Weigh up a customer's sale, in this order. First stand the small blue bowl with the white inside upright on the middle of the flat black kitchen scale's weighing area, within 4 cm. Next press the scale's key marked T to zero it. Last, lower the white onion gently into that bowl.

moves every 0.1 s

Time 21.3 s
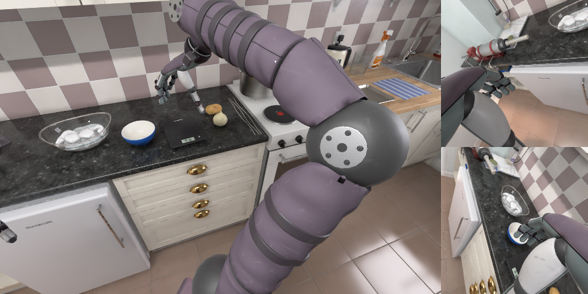C542 R470579385500600500409500542114t515476637i521609641m504609641r487610636l472611618e537539297 L391592301500600500591500458114t515524637i521391641m504391641r487390636l472389618e427536197

R500499498t500501500i500499500m500499500r500499500l500499500 L500499498
R496501500501501500500t500511502i500488500m500488500r500488500l501490503
R490505503502504501500l501489502
R479512509505507501500t500517501i500489500m500488500r500488500l500485501
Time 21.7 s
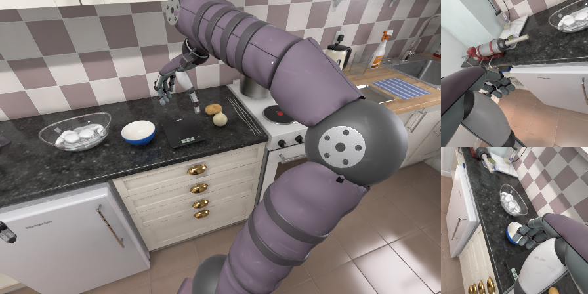C542 R468580386500600501410499544098t515486639i521598641m504598641r487599636l473600621e536539297 L391591301500600500591500458114t515524637i521391641m504391641r487390636l472389618e427536197

R468519514507511501500t500514500i500488500m500488500r500488500l500488500
R458524519509514502500t500511500i500488500m500488500r500488500l500490500 L500500499
R452527521510517502500i500495500m500495500r500495500l500495500
R449529523512518503500i500496500m500496500r500496500
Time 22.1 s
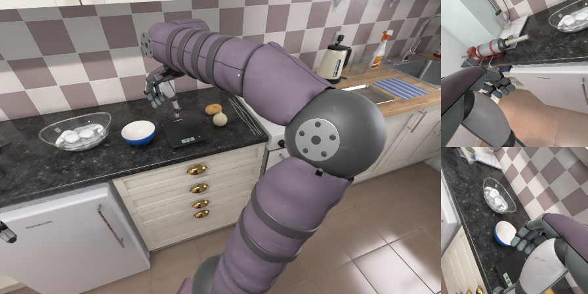C542 R456587393499600509418494556073t515499639i521587641m504587641r488587636l473588621e530537298 L391592301500600500591500458114t515524637i521391641m504391641r487390636l472389618e427536197

R449530524512518502500t500507501i500496500
R450529523512517503500t499500500i500499500m500499500
R452527521511516503500t500507500i500497499m500498499
R454526519511515503500t500497500i500501500m500499500
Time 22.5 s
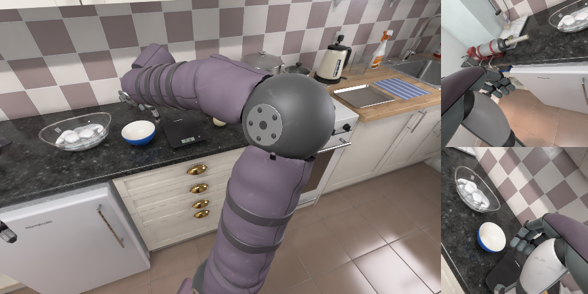C542 R438598403501597524433483572066t515504640i521584640m504585640r488585636l473588621e518534301 L391592301500600500591500458114t515524637i521391641m504391641r487390636l472389618e427536197

R456525517510513502500
R458524516509513502500i500501501
R458525517509513503500
R454526520511515503500
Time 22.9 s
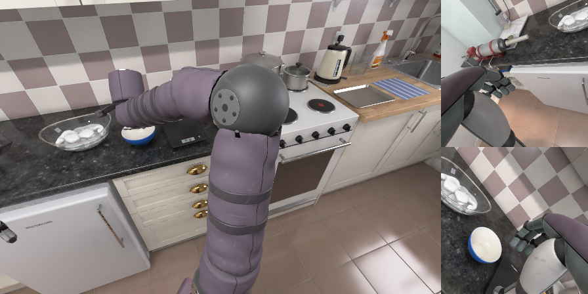C542 R423607409504594533446474580070t515500640i521585641m504585641r488585636l473588621e508535312 L391592301500600500591500458114t515524637i521391641m504391641r487390636l472389618e427536197

R450528523512516504500
R446528523512517504500
R447528524512518503500
R448528523512518503500
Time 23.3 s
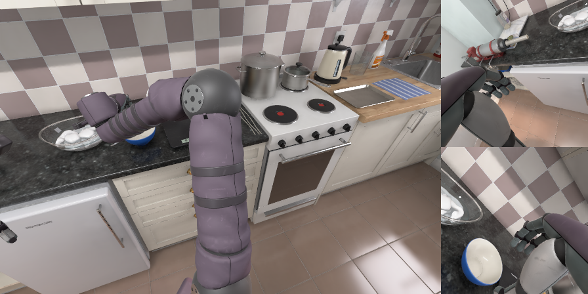C542 R406617418508590544464462585070t515500640i521585641m504584641r488585636l473588621e495545331 L391592301500600500591500458114t515524637i521391641m504391641r487390636l472389618e427536197

R453528521512517502500e446546547
R462527518512516502500
R473530516509513502500
R481537516
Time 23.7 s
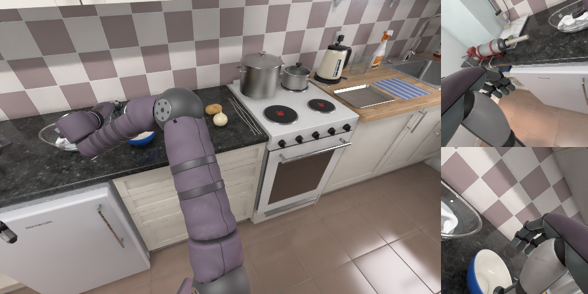C542 R394625425514585551479452585070t515500640i521585641m504584641r488585636l473588621e478559344 L392592301500600500591500458114t515524637i521391641m504391641r487390636l472389618e428536197

R490540516
R496536512
R501524507501500500500
R502511503
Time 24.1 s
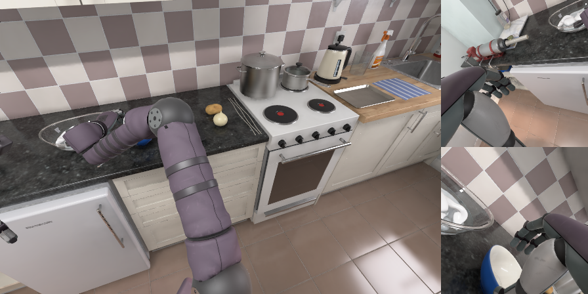C542 R391639430515584552482450585070t515500640i521585641m504584641r488585636l473588621e472568349 L392592300500600500591500458114t515524637i521391641m504391641r487390636l472389618e428536197

hold
hold
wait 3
R501497497
hold
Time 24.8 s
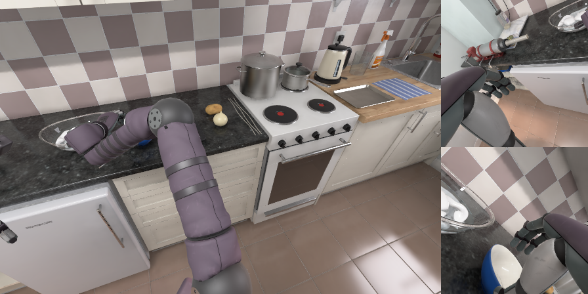C542 R392639430515584553482450585070t515500640i521585641m504584641r488585636l473588621e471568350 L392592301500600500591500458114t515524637i521391641m504391641r487390636l472389618e428536197

hold
hold
hold
R502505501t500510500i500490500m500495500r500490500l500490500
R503513503
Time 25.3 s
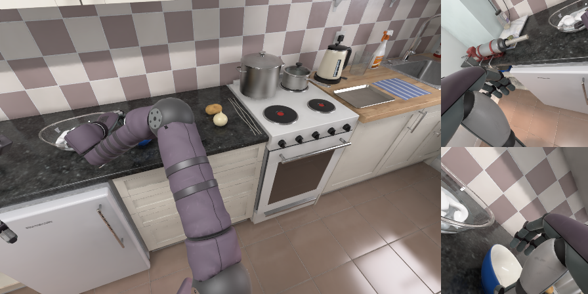C542 R392640430515584553482450585061t515505640i521579641m504582641r487580636l473582621e472568350 L392592301500600500591500458114t515524637i521391641m504391641r487390636l472389618e428536197

R506525507t500503499i500495499m500495500r500495500l500495500
R507533509t500499500i500498500m500495500r500497500l500498500
R507533509t500499500i500499500m500495500r500499500
R506528507t500502500i500498500e499517510
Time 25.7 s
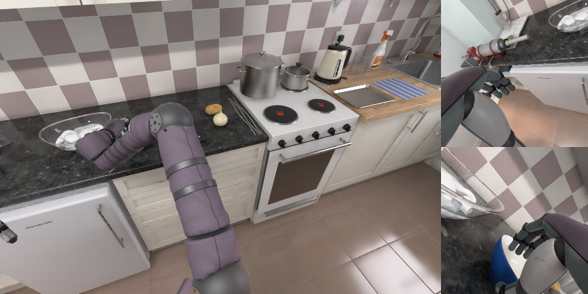C542 R394650433515584553482450585054t515507640i521575641m504576641r488576636l473578621e470573352 L392592301500600500591500458114t515524637i521391641m504391641r487390636l472389618e428536197

R505521505i500498500m500499500e500515509
R505517503t500509499i500494499m500497499
R503510502t500503500i500498500m500499500
R501504500t500499500i500502500
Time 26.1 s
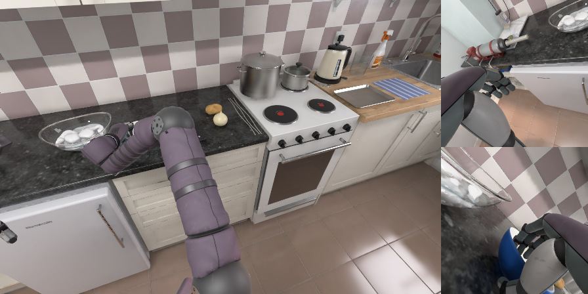C542 R395656435515584553482450585045t515512639i521571641m504573640r488576636l473578621e470577355 L392592300500600500591500458114t515524637i521391641m504391641r487390636l472389618e428536197

Rt500496500
Rt500498500m500501500
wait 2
Rt500517500i501493501m500493502r499492501l499490500
Rt500526498i502486497m500487496r498487497l497488499
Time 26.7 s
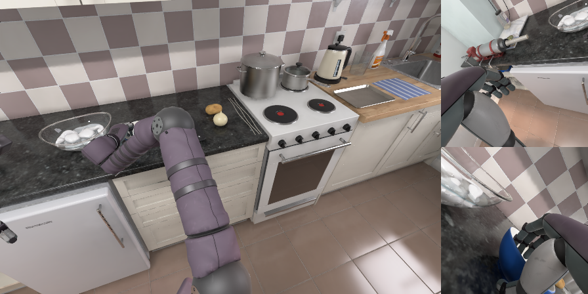C542 R395656435515584553482450585046t515513640i521573641m504573641r487574636l472576621e470577355 L392592300500600500591500458114t515524637i521391641m504391641r487390636l472389618e428536197

Rt501525497i501486496m500487495r499487496l497488499
Rt502522496i500487496m500487495r501487496l499488498
Rt503524494i499487495m500488494r502488495l501489497
Rt502524493m500489494r502488494l502489497
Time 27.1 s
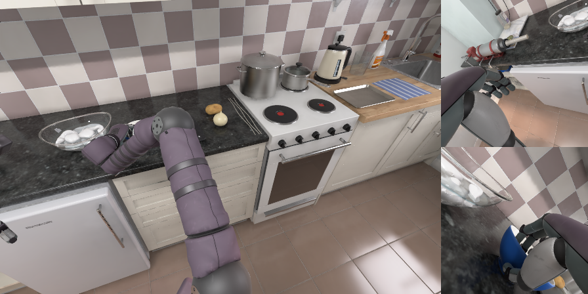C542 R395656435515584553482450585009t517536638i523561638m504558636r487558632l470561619e470577355 L392592300500600500591500458114t515524637i521391641m504391641r487390636l472389618e428536197

Rt501524492i498488495m500489494r501489494l502490496
Rt500524491m501490495r501490495l502490496
Rt499524490r501490493l501490495
Rt498525489r502490493l501490495
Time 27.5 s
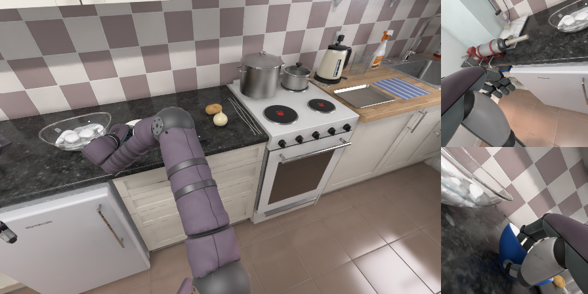C542 R395656435515584552482450585000t518541639i521560638m505550632r488546626l472547614e470577355 L392592300500600500591500458114t515524637i521391641m504391641r487390636l472389618e428536197

Rt497525488i500487495l501491494 L501499498
hold
hold
Rt498525488l502493496
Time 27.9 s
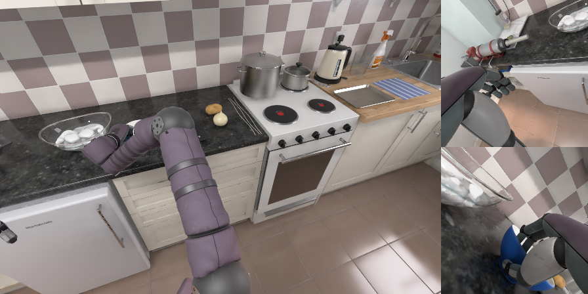C542 R395656435515584552482450585000t520540639i522561638m505548632r489542624l472542611e470577355 L392592300500600500591500458114t515524637i521391641m504391641r487390636l472389618e428536197

Rt497525489
R500497498t495525488m500495497l502493496
Rt492526488m500497498r500498498l502493496
Rl502492495
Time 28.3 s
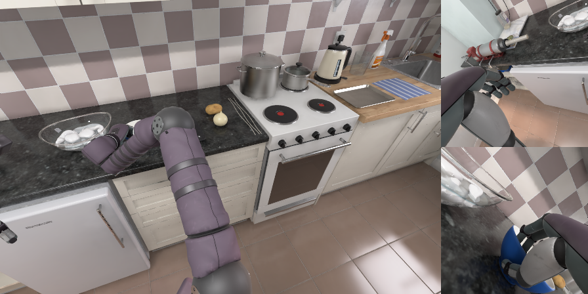C542 R395656435515584552482450585000t521540639i522561638m505547631r489541623l473538610e470577355 L392592300500600500591500458114t515524637i521391641m504391641r487390636l472389618e428536197

Rt491526488i499486494l502492494
hold
Rt496525489m500497498r500498498l501499498
R501497499t495525489m500496498r501496497
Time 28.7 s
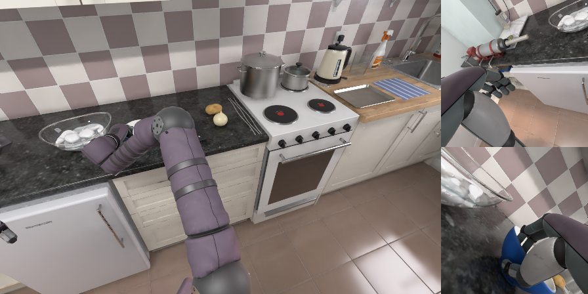C542 R395656435515584552482450585000t521540639i521561638m505547631r489540622l474537609e470577355 L392592300500600500591500458114t515524637i521391641m504391641r487390636l472389618e428536197

R501492499t492525488r501495496l500499497
R501484499t491526488r502495495l500496496
R504472500r501495496l500495495
R510461503t491526488l501494496
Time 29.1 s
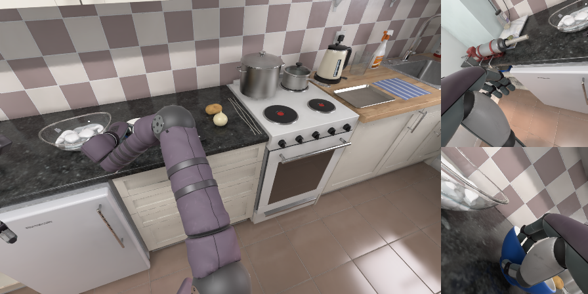C542 R395653435515584552482450585000t521540639i521561638m505546631r489539621l474537608e471575354 L392592300500600500591500458114t515524637i521391641m504391641r487390636l472389618e428536197

R522459509501501499500
R537468517501503498500
R550481524502504498500t495525489l500501502
R557492528502505498500t493526488l499502502
